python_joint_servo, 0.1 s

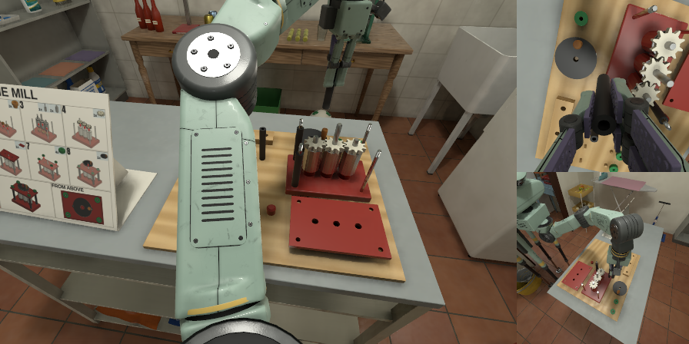R joints -4 120 84 54 68 112 34, 748 -272 257, 0 1 -100, -100 1 0, 15. Torso joints 581. Base. Head -10 45. Camera 236 -14 493, 70 -12 -70, -17 -99 0
arm.servo_j([-0.062, 2.087, 1.464, 0.946, 1.191, 1.949, 0.601])
arm.gripper.move(0.015)
torso.move(0.581)
base.move(0.000, 0.000, 0.000)
head.move(-0.168, 0.781)

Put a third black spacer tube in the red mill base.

arm.servo_j([0.020, 2.100, 1.472, 0.960, 1.171, 1.937, 0.428])
arm.gripper.move(0.009)
